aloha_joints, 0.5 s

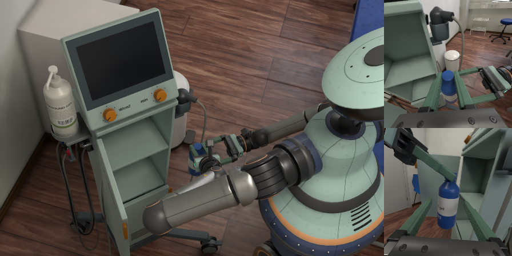R joints 42 5 -100 45 23 44 -154, 406 155 850, 16 99 -3, 99 -16 -1, 80. L joints 34 62 -89 126 -29 -52 -86, 411 181 917, 83 -25 -51, -28 -96 1, 28. Torso joints 449. Camera -436 805 2414, 49 -35 -80, -51 -86 5
[0.599, 1.090, -1.548, 2.203, -0.499, -0.902, -1.504, 0.35, 0.724, 0.083, -1.753, 0.790, 0.408, 0.773, -2.691, 1.00, 0.449]

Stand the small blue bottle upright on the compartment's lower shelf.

[0.563, 1.051, -1.523, 2.053, -0.550, -0.865, -1.406, 0.28, 0.717, 0.232, -1.737, 0.939, 0.385, 0.775, -2.706, 1.00, 0.449]
